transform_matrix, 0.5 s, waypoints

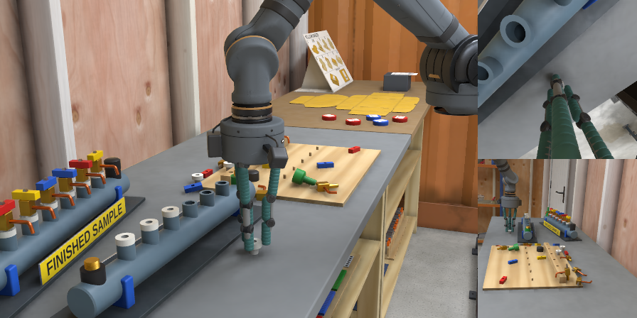R 504 265 28, 0 0 -100, -1 -100 0, 24. Base. Camera 179 1049 397, 39 -88 -27, -92 -40 -2
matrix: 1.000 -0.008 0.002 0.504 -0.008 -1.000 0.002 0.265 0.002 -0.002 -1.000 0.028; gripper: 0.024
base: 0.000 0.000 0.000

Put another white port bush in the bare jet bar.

matrix: 1.000 -0.016 0.003 0.511 -0.016 -1.000 0.003 0.266 0.003 -0.003 -1.000 0.080; gripper: 0.000
